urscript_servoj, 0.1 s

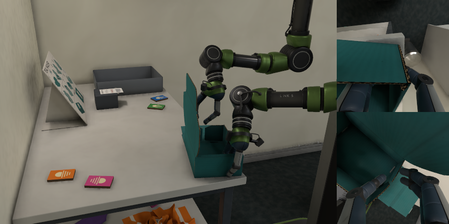R joints 9 -8 106 36 -103 43, 462 -200 909, 43 8 -90, 54 -82 19, 29, tips 0 -24 145, 12 22 146, -12 23 147. L joints -40 5 76 -44 -94 -54, 459 36 819, 26 1 -97, 18 98 6, 3, tips 0 14 146, 12 -5 142, -12 -6 143. Torso joints 748. Base. Camera 890 810 1375, -26 -89 -38, -96 28 0
servoj([0.1656, -0.1419, 1.8508, 0.6312, -1.7954, 0.7539]) # right
rq_move(196) # right
set_thumb([0.000, -0.024, 0.145]) # right
set_index([0.012, 0.022, 0.146]) # right
set_middle([-0.012, 0.023, 0.147]) # right
servoj([-0.6938, 0.0858, 1.3339, -0.7662, -1.6340, -0.9375]) # left
rq_move(250) # left
set_thumb([0.000, 0.014, 0.146]) # left
set_index([0.012, -0.005, 0.142]) # left
set_middle([-0.012, -0.006, 0.143]) # left
set_torso([0.748])
set_base([0.000, 0.000, 0.0000])

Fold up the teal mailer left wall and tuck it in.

servoj([0.1000, -0.1143, 1.8687, 0.4002, -1.9551, 0.3932]) # right
rq_move(195) # right
set_thumb([0.000, -0.024, 0.144]) # right
set_index([0.012, 0.022, 0.147]) # right
servoj([-0.6906, 0.0924, 1.2960, -0.7535, -1.6083, -0.9237]) # left
rq_move(255) # left
set_thumb([0.000, -0.012, 0.133]) # left
set_index([0.012, 0.011, 0.134]) # left
set_middle([-0.012, 0.006, 0.138]) # left
set_torso([0.747])
set_base([0.000, 0.000, 0.0001])
